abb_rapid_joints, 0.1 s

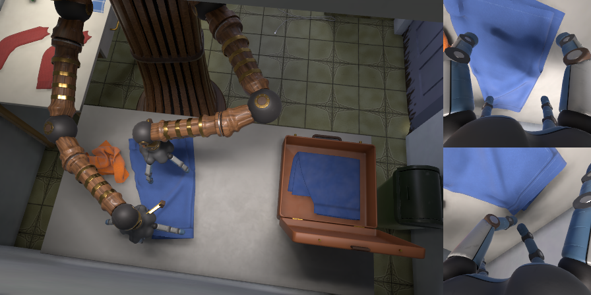R joints 12 70 -70 63 62 -97 53, 826 -21 126, 1 0 -100, 99 -14 1, 6, tips 0 -13 179, 146 0 158, 0 13 179, -146 0 157. L joints 29 91 -105 117 84 -80 60, 542 37 126, 0 6 -100, -87 49 3, 195, tips 0 109 179, 110 0 179, 0 -110 179, -110 0 179. Torso joints 338. Base. Camera 980 304 1477, -34 -2 -94, 1 100 -2
T_ROB_R: MoveAbsJ [11.7,70.1,-69.8,62.8,62.4,-97.4,53.5], vmax, fine, tool0;
T_ROB_R: g_MoveTo 6.2;
T_ROB_R: Set_thumb [0.0,-12.8,178.5];
T_ROB_R: Set_index [145.8,0.1,157.8];
T_ROB_R: Set_middle [0.1,13.0,179.1];
T_ROB_R: Set_ring [-145.9,0.1,157.4];
T_ROB_L: MoveAbsJ [28.5,91.1,-105.0,117.5,83.8,-79.7,60.0], vmax, fine, tool0;
T_ROB_L: g_MoveTo 195.4;
T_ROB_L: Set_thumb [0.0,109.4,179.2];
T_ROB_L: Set_index [109.5,0.3,179.0];
T_ROB_L: Set_middle [-0.4,-109.6,178.6];
T_ROB_L: Set_ring [-109.8,0.1,178.8];
Set_torso [338.3];
Set_base [0.0,0.0,0.0];

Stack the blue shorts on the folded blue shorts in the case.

T_ROB_R: MoveAbsJ [11.7,70.1,-70.3,62.6,62.5,-96.9,53.4], vmax, fine, tool0;
T_ROB_R: g_MoveTo 5.5;
T_ROB_R: Set_thumb [0.0,-12.7,178.4];
T_ROB_R: Set_index [145.9,0.1,157.7];
T_ROB_R: Set_middle [0.1,13.0,179.3];
T_ROB_R: Set_ring [-145.4,0.2,158.1];
T_ROB_L: MoveAbsJ [34.4,91.6,-104.1,119.6,84.1,-78.9,58.9], vmax, fine, tool0;
T_ROB_L: Set_thumb [0.0,109.4,178.7];
T_ROB_L: Set_index [110.5,0.1,178.9];
T_ROB_L: Set_middle [-0.7,-110.5,178.7];
T_ROB_L: Set_ring [-110.2,0.1,178.6];
Set_torso [343.5];
Set_base [-0.1,-0.1,0.0];
